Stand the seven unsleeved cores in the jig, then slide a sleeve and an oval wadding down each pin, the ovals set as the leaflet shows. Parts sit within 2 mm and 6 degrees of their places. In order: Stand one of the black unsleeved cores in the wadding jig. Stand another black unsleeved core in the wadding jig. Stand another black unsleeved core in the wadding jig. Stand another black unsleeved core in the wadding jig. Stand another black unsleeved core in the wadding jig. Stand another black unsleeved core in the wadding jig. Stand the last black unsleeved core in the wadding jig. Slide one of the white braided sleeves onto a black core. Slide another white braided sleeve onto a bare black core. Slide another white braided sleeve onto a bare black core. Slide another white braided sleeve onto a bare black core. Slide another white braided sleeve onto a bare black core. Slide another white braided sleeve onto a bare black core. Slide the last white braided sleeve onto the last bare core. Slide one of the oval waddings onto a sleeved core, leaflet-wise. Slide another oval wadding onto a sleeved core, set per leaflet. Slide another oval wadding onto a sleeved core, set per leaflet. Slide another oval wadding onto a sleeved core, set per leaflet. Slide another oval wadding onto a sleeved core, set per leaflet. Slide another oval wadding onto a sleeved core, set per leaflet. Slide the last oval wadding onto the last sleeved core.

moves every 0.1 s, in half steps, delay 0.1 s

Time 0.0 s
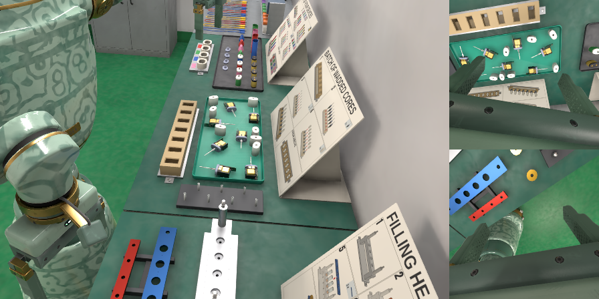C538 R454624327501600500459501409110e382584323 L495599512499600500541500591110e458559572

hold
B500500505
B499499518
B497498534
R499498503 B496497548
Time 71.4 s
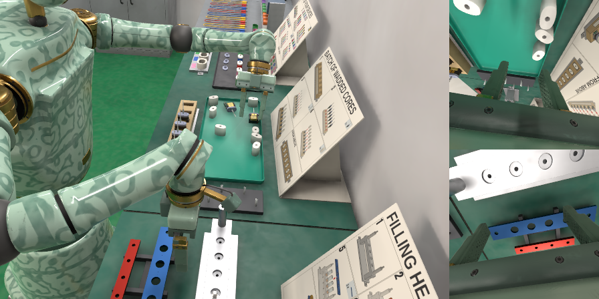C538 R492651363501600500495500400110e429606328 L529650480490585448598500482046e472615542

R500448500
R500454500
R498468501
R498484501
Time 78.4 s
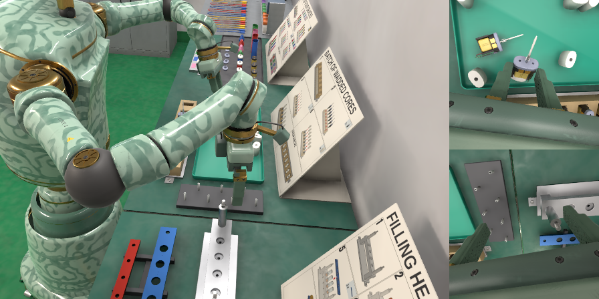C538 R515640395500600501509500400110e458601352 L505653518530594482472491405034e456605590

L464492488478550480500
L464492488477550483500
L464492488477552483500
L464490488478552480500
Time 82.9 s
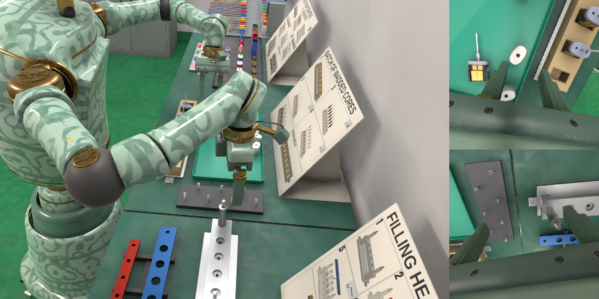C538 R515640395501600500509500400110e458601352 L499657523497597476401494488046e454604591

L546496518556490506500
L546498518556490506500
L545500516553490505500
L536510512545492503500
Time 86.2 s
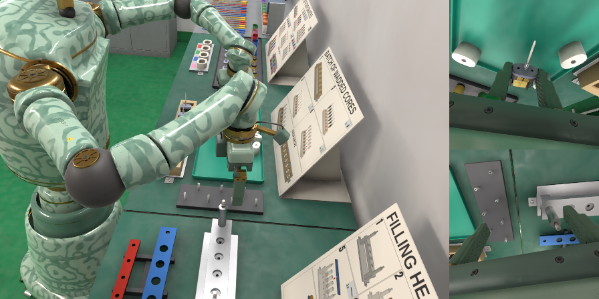C538 R515640395500600501509500400110e458601352 L514661529491595531403499474035e473593562

L457482489447508495500
L452486488444510494500
L451488486443510495500
L452486488443510495500
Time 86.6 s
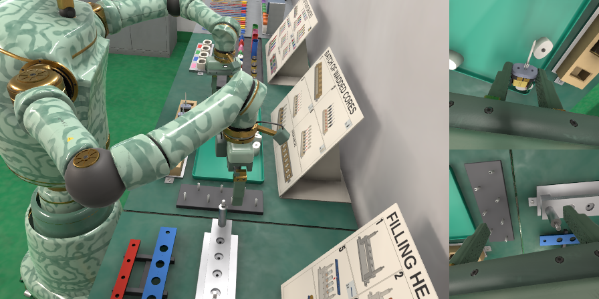C538 R515640395500600501509500400110e458601352 L505657526496600493402495482035e462597582

L452486488441510496500
L450484489440510494500
L450482489440508494500
L450480489443510495500
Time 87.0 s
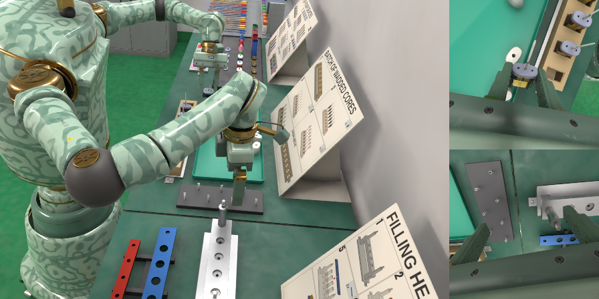C538 R515640395500600501509500400110e458601352 L495654523499588452401494491035e445608598

L450480489442510493500
L450480489440510494500
L452482492445510496500
L459486495452508497500
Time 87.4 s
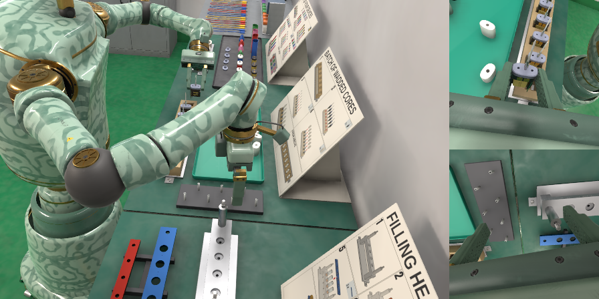C538 R515640395500600501509500400110e458601352 L484650521498560420400497501035e428615606

L473498497467504498500
L486510499481502499500
L496510500
hold
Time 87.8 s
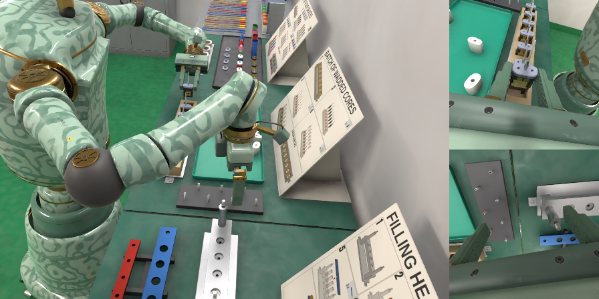C538 R515640395500600500509500400110e458601352 L479650521496542409400500504035e421618608

hold
hold
L497508499
L497518499501502497500
L497528499
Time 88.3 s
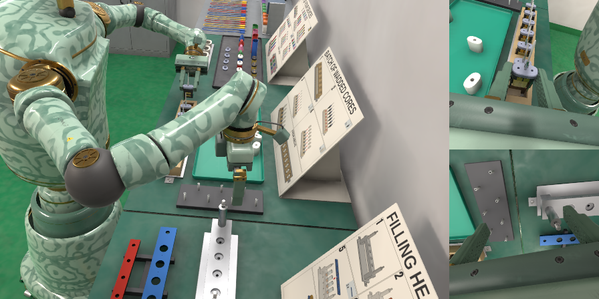C538 R515640395501600500509500400110e458601352 L479651521496542409400500504035e421618608

L500532500501502497500
L500532500
L497528499
L497524499
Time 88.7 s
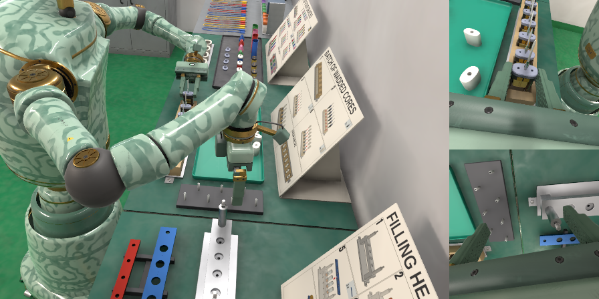C538 R515640395501600500509500400110e458601352 L479658520496543410400502506035e421621608

L500518500
L500510500
hold
hold
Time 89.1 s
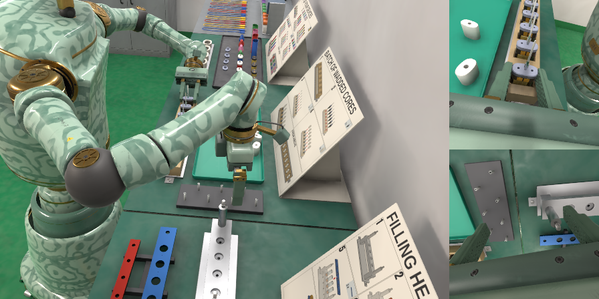C538 R515640395501600500509500400110e458601352 L479662521496543410400502506035e422622607

R490502506500502500460 L498498501500500500511
R480506513500502500460
R462510523500504500460 L499498503
R446516534500508500460 L500496504
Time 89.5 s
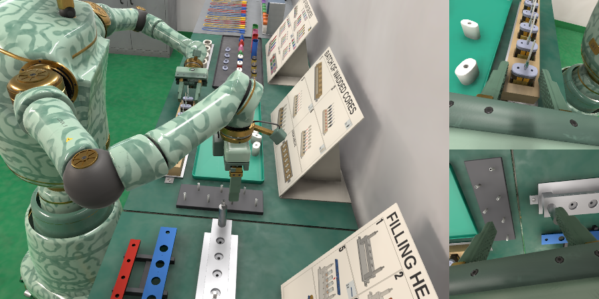C538 R513641396501600500508500400074e458601351 L479662521496543410400502506046e421622607

R433520544500510500460 L500488512
R424524549501512502483 L503480521504498500500
R424532549501512502500 L515466531514498501500
R430542543501510502500 L529454536528498501500
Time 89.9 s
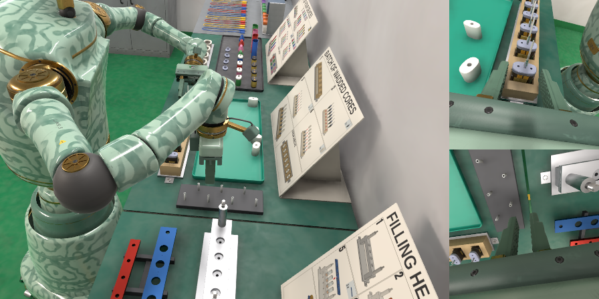C538 R500645405501600500501500400018e455601349 L479660523496544410400502505046e420621608

R448552534501506502500 L548450533541496500500
R466558521501504502500 L559452529553494500500
R483546510 L565452526559492499500
R495530503 L565450526560492501500
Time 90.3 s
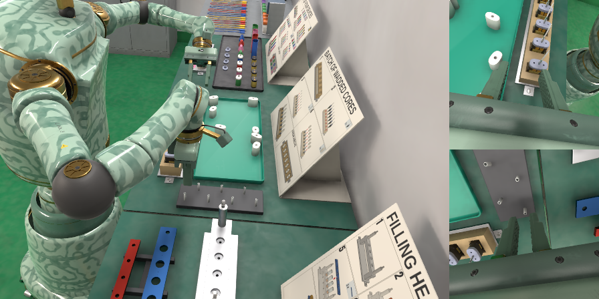C538 R488656413500600500495500400018e454605349 L489649531498567426400499502046e427614607

R498514501500500500500 L563448527560494501500
L564448529560494501500
L564448529559492499500
L559450529556494499500
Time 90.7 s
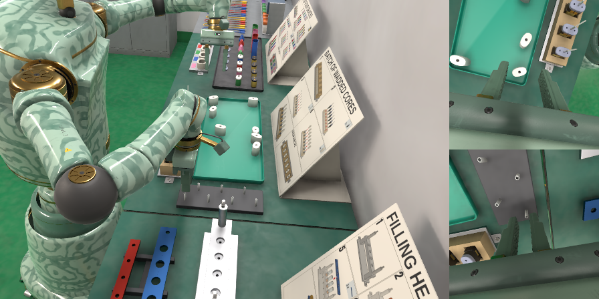C538 R487660413500600500495500400018e454607349 L503638537499592462400498497046e445602598

L549468523548496501500
L536492516537496500500
L522512511522498499500
L507522505
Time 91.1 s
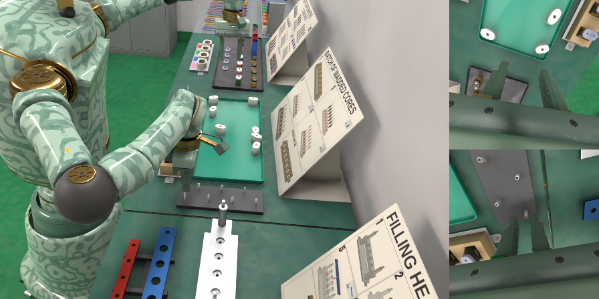C538 R487660413500600500495500400018e454607349 L514631542500600496400499492046e456588587

L501518502
L500506500502500499500
L499500498
hold
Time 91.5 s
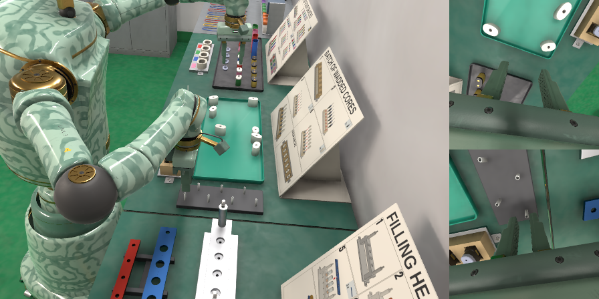C538 R487660413500600500495500400018e454607349 L515635543500600500400500491046e458589586

hold
hold
R499506498
R500514496
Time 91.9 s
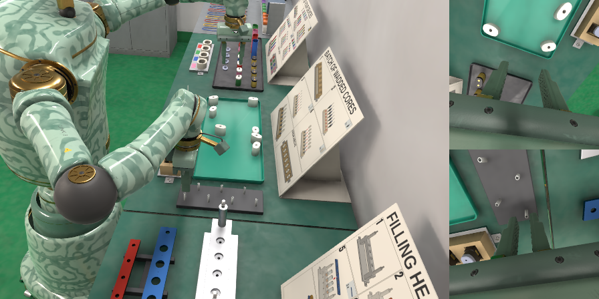C538 R487660413500600500495500400018e454607349 L515635543500600500400500491046e458589586

R500526496
R498532497
R499526498
R499518498
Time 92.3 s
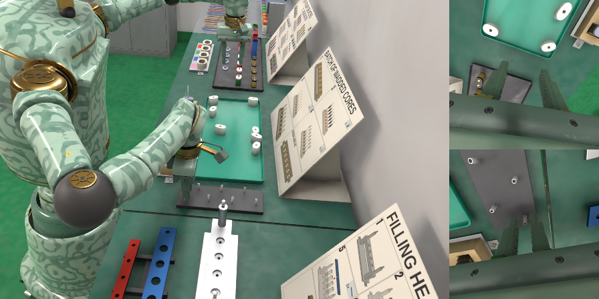C538 R487666412500600500495500400018e454609348 L515635543500600500400500491046e458589586

R498510501
hold
hold
R500498500500500500489
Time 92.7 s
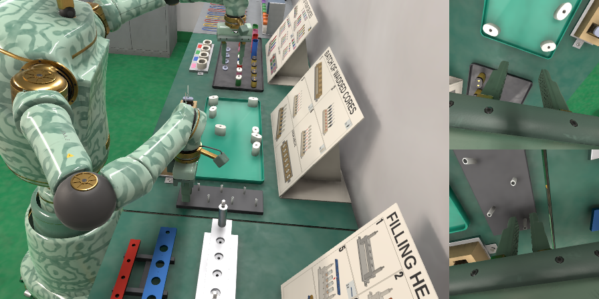C538 R488668412500600500495500400018e453610349 L515635543500600500400500491046e458589586

hold
hold
R499500498500500500497
hold
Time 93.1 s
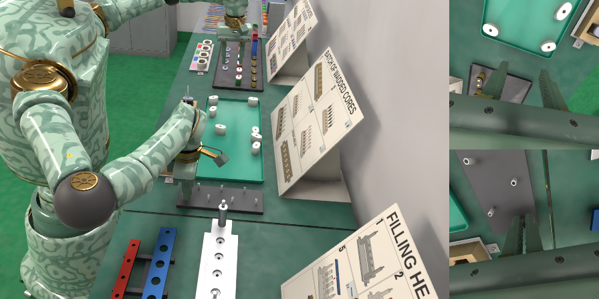C538 R488668413500600501495500400006e453610349 L515635543500600500400500491046e458589586

hold
R498502497497500499507
hold
hold
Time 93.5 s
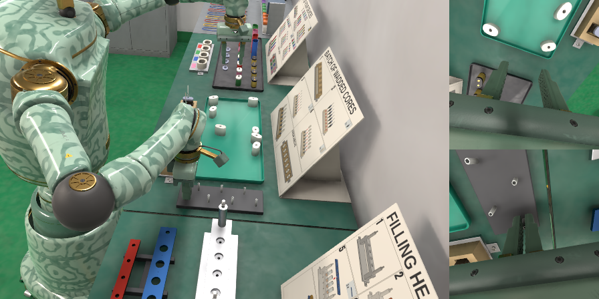C538 R488668413500600501495501400005e453610348 L515635543500600500400500491046e458589586

hold
hold
R499488498
R499472498
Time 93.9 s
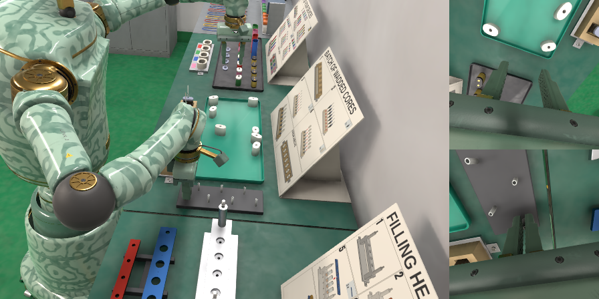C538 R488668413500600501495501400005e453610348 L515635543500600500400500491046e458589586

R499448498
R498428501
R498412513
R497406527
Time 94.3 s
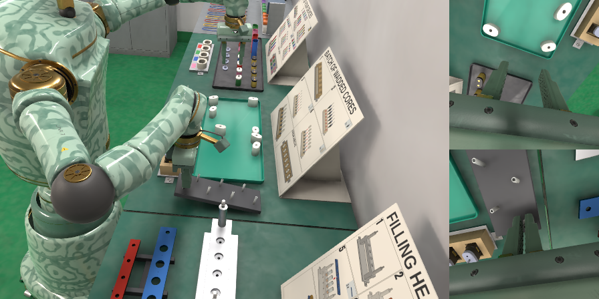C538 R487655413500600500495500400005e453606348 L515635543500600500400500491046e458589586

R496416555
R493438579
R493464595
R493484602
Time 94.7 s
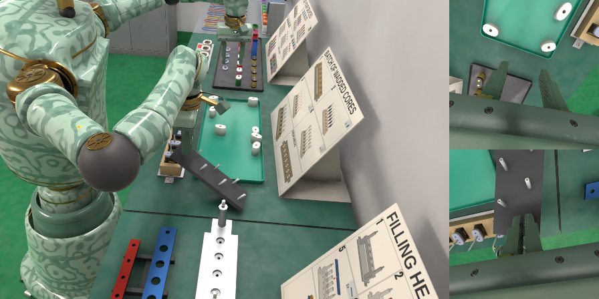C538 R486640426500600500495500400005e463596356 L515635543500600500400500491046e458589586

R492496605
R491498608e562490591
R489498609502500499500
R491498608
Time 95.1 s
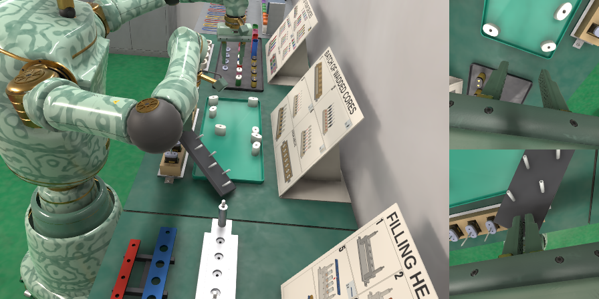C538 R485639449500600499495499400005e478591375 L515635543500600500400500491046e458589586

R491498608
R491498608e530498604
R491498608
R492500610
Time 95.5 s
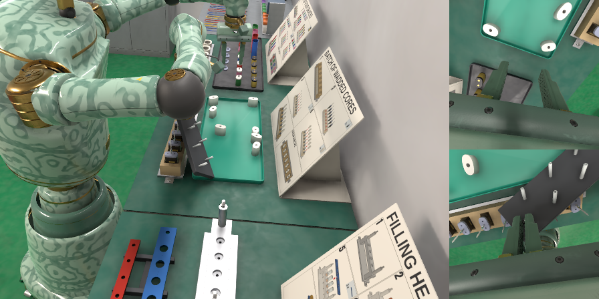C538 R483639472500600499495499400005e486588398 L515635543500600500400500491046e458589586

R494500609
R493498607e498504604
R491498608
R493500607
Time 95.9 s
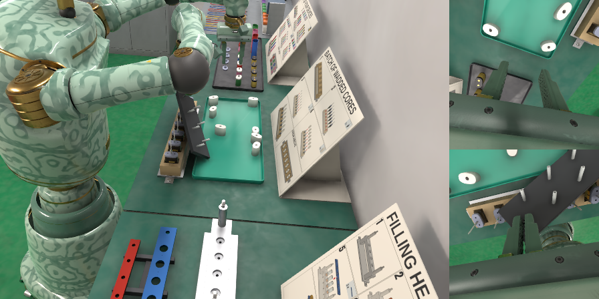C538 R481639496499600499495499400005e487587421 L515635543500600500400500491046e458589586

R494498601
R493498591
R494500567
R494500542
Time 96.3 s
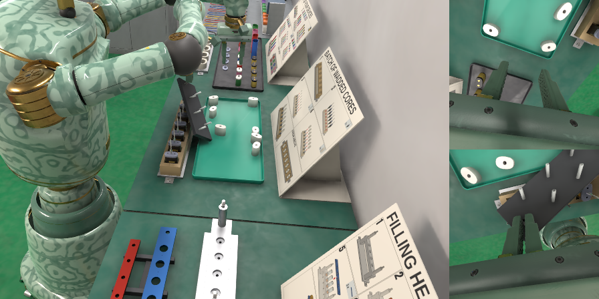C538 R480639516500600499495499400005e482587443 L515635543500600500400500491046e458589586

R495500521502500499500
R496502509
hold
hold
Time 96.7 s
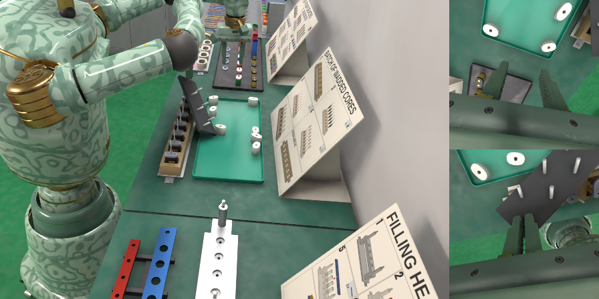C538 R479638520501600499495499400005e479587448 L515635543500600500400500491046e458589586

hold
hold
hold
hold
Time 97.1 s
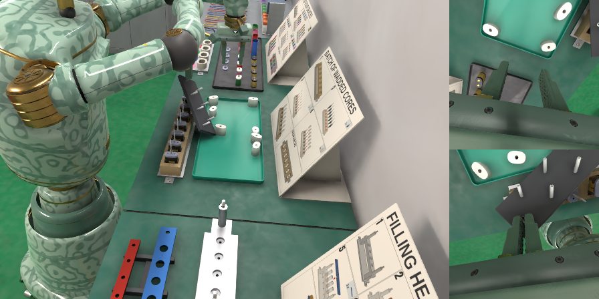C538 R479638520501600500495500400005e479587448 L515635543500600500400500491046e458589586

hold
hold
hold
hold
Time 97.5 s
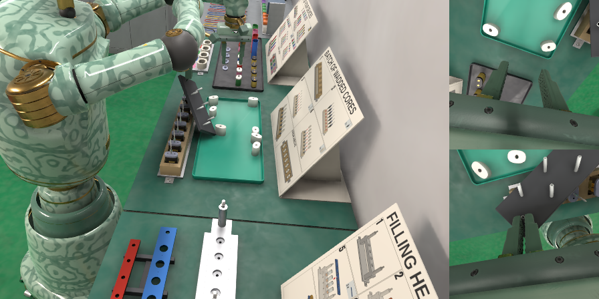C538 R479639520500600500495500400005e479587448 L515635543500600500400500491046e458589586

hold
hold
hold
hold
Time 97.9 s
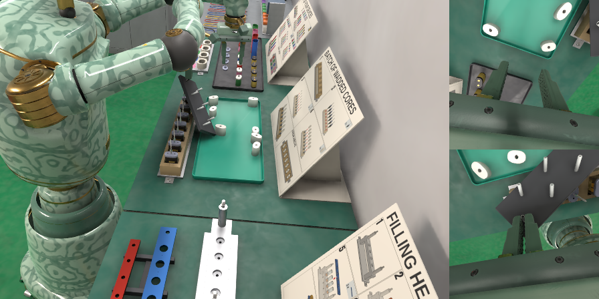C538 R479639521500600500495500400005e479587448 L515635543500600500400500491046e458589586

hold
hold
hold
hold
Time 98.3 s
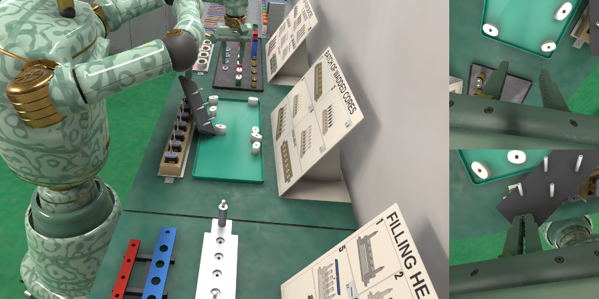C538 R479639521500600500495500400005e480587448 L515635543500600500400500491046e458589586

hold
hold
hold
hold
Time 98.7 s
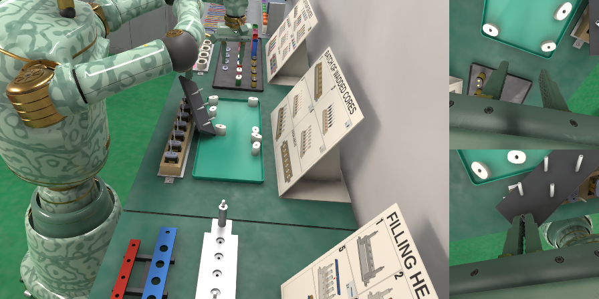C538 R479639520500600500495500400005e480587448 L515635543500600500400500491046e458589586

hold
hold
hold
hold
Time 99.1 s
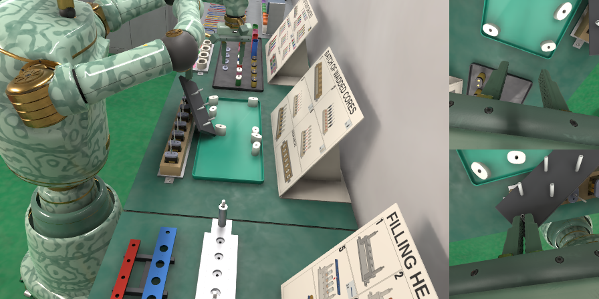C538 R479639520500600500495500400005e480587448 L515635543500600500400500491046e458589586

hold
hold
hold
hold
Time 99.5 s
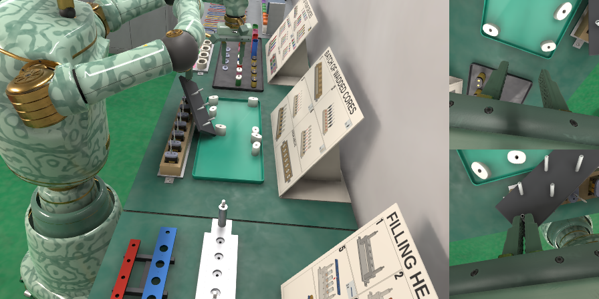C538 R479639520500600500495500400005e480587448 L515635543500600500400500491046e458589586

hold
hold
hold
L497498499500500500484
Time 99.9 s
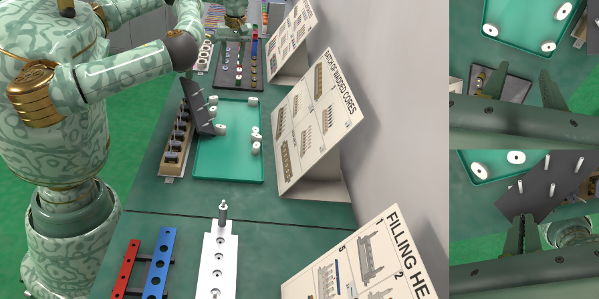C538 R479639520500600500495500400005e480587448 L515635543500600500400500491046e458589586

L493500499495504496500
R499500498500500500510 L485502502488508491500
R498500501500500500504 L473504501481512486500
L479502500484510488500
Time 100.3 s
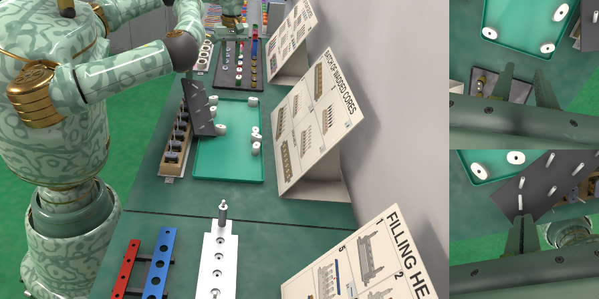C538 R479639520500600500495500400006e480587448 L513635543505600494400505495030e455591589

hold
hold
R499486498
R499472498500502500540
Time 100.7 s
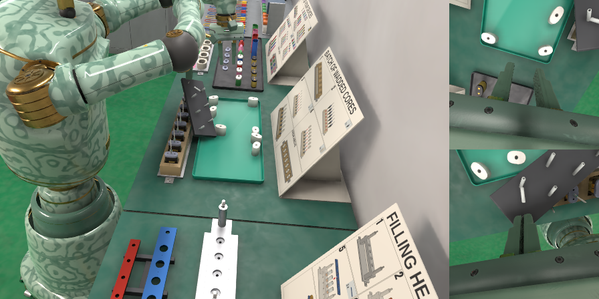C538 R479639520500600500495500400002e480588448 L511635543508599489400508498030e451594593

R502470495500508504540
R508478489501518511540
R513492482502532520540
R514504476501542527540
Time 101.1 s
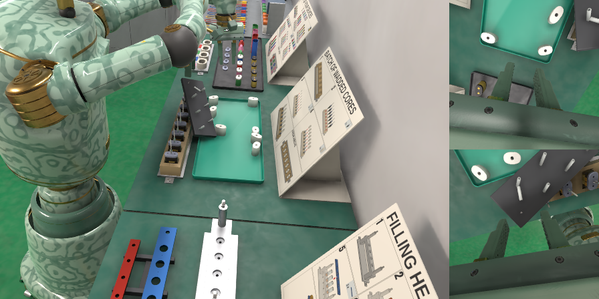C538 R480634519494600501485500401063e479584447 L511635543508599489400508498030e451594593

R517510472500548530512
R518512471501552531500
R520512471503552530500
R520512471503550530500
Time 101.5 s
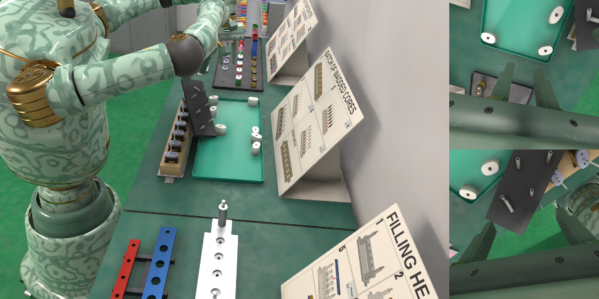C538 R484636513473596508451493413090e483586439 L511635543508599489400508498030e451594593

R519510473501550531500
R520510475501550531500
R520510475500548530500
R520510478502546529500
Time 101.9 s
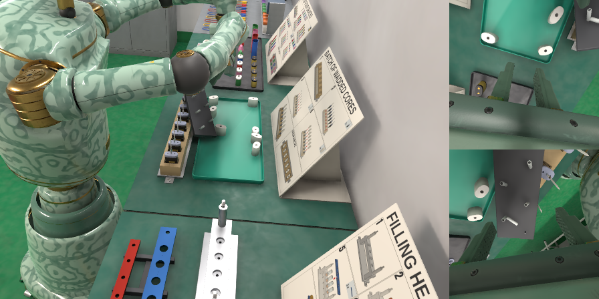C538 R489638507457587522425479437090e487591428 L511635543508599489400508498030e451594593

R512520484503536521500
R505532493501524513500
R499536498499512507500
R497532502
